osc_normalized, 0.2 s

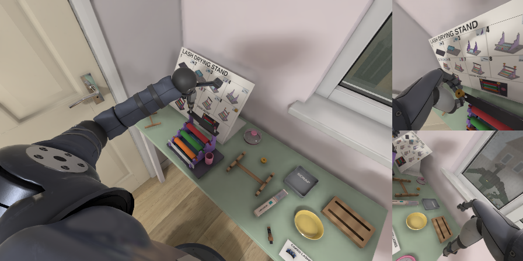R 378 -330 228, 32 12 -94, 88 32 34, 96, tips 15 -12 123, 24 105 125, 7 107 126, -10 40 65, -21 39 60. L 559 355 189, 0 0 -100, -82 -57 0, 18, tips 15 -31 124, 24 -63 125, 6 -63 125, -10 -42 56, -22 -42 51. Base. Head 33 51. Camera 114 40 703, 52 34 -78, 54 -84 0

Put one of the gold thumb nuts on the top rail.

[0.000, 0.000, 0.000, 0.000, 0.000, 0.000, -1.00, 0.000, 0.000, 0.000, 0.000, 0.000, 0.000, 0.000, 0.000, 0.000, 0.000, 0.000, 0.000, 0.000, 0.000, 0.000, -0.001, -0.006, -0.030, 0.000, 0.000, 0.000, 0.94, 0.000, 0.000, 0.000, 0.000, 0.000, 0.000, 0.000, 0.000, 0.000, 0.000, 0.000, 0.000, 0.000, 0.000, 0.000, 0.000, 0.000, 0.000, 0.000, 0.000]
